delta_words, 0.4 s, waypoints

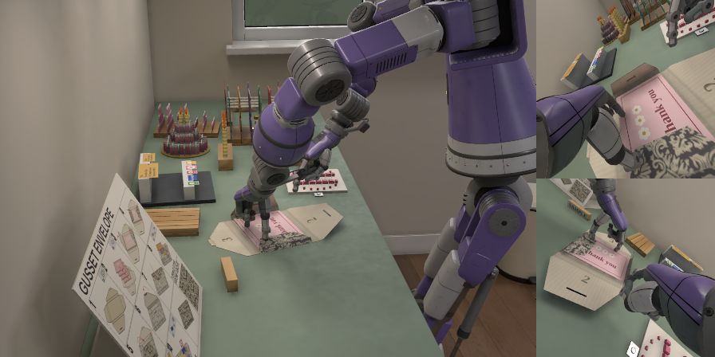R 121 667 1615, 3 100 -4, -96 2 -28, 0, tips 33 78 94, 29 110 121, 5 40 64, -10 38 59. L -35 708 1438, 1 100 -1, 50 -1 -87, 48, tips 17 -4 124, 15 -90 126, 6 -44 74, -10 -40 66. Base. Camera 730, 0 37 93, 100 1 0

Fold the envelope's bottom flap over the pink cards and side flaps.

R left 84 up 8 near 19 cw 7 tipright 12t500500501m500500500r500500500 L right 3 down 7 near 3 tipaway 0 open 2t501502500i501502500m500500500r500500500 B500500500
